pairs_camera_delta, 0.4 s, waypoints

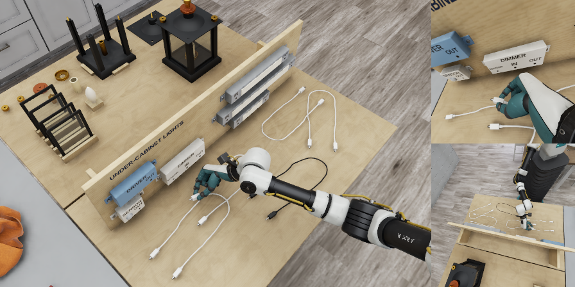R -53 157 1104, -54 81 22, -49 -51 70, 1, tips 15 35 124, 16 58 125, 6 45 63, -10 43 56, -22 42 51. Base. Camera 1058, 0 -57 -82

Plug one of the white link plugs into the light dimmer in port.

position x=+25 y=-8 z=-2 rotation rx=-18.6 ry=+18.3 rz=+16.7 grip=-1 thumb thumb_x=+1 thumb_y=+10 thumb_z=-3 index index_x=+1 index_y=-9 index_z=-3 middle middle_x=+0 middle_y=+0 middle_z=+0 ring ring_x=+0 ring_y=+0 ring_z=+0 little little_x=+1 little_y=-1 little_z=+0 | base forward=+0 left=+0 turn_left=+0.0
